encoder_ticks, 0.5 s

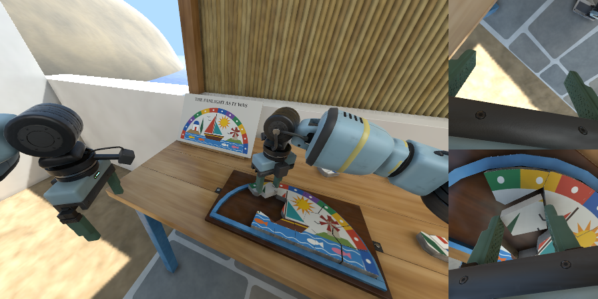R joints 125 24 -86 85 -89 95 37, 567 -107 70, 0 0 -100, 41 -91 0, 51. L joints 148 64 -104 122 104 -92 -20, 427 298 111, 0 0 -100, -97 -22 0, 110. Torso joints 323. Base. Camera 229 6 424, 83 6 -55, 7 -100 0
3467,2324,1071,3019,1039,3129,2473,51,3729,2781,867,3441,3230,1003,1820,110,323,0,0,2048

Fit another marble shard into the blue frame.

3466,2324,1068,3015,1035,3130,2463,27,3729,2781,867,3441,3230,1003,1820,110,323,0,0,2048
